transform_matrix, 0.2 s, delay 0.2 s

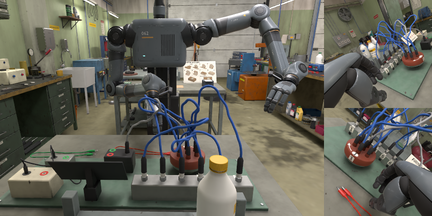R 405 14 122, 4 2 -100, 99 14 4, 21, tips 17 27 124, 25 65 124, 6 65 125, -13 40 67. L 420 470 222, 17 -39 -91, -82 45 -35, 24, tips 16 -27 124, 25 -67 125, 6 -67 125, -13 -41 66. Base. Camera 1281 107 473, -96 -8 -28, -8 100 -1
right matrix: -0.138 0.990 0.040 0.405 0.990 0.138 0.020 0.014 0.014 0.043 -0.999 0.122; gripper: 0.021; thumb: 0.017 0.027 0.124; index: 0.025 0.065 0.124; middle: 0.006 0.065 0.125; ring: -0.013 0.040 0.067
left matrix: -0.540 -0.825 0.168 0.420 -0.805 0.447 -0.391 0.470 0.247 -0.346 -0.905 0.222; gripper: 0.024; thumb: 0.016 -0.027 0.124; index: 0.025 -0.067 0.125; middle: 0.006 -0.067 0.125; ring: -0.013 -0.041 0.066
base: 0.000 0.000 0.000

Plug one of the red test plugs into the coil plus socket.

right matrix: 0.111 0.994 0.017 0.387 0.988 -0.112 0.102 0.066 0.104 0.006 -0.995 0.069; thumb: 0.016 0.027 0.124; index: 0.025 0.065 0.125
left matrix: -0.540 -0.825 0.168 0.420 -0.804 0.447 -0.391 0.470 0.248 -0.346 -0.905 0.222; middle: 0.006 -0.066 0.125; ring: -0.013 -0.041 0.065
